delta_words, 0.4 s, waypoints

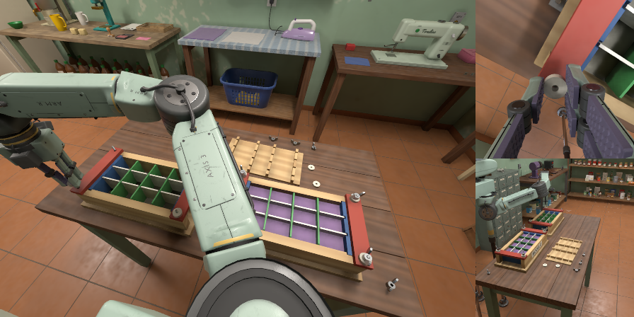R -460 414 306, 0 100 0, 97 0 26, 21. Base. Camera 547, 0 74 68, 100 0 0

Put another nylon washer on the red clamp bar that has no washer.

R right 1 down 10 tipaway 0 close 10 B500500500
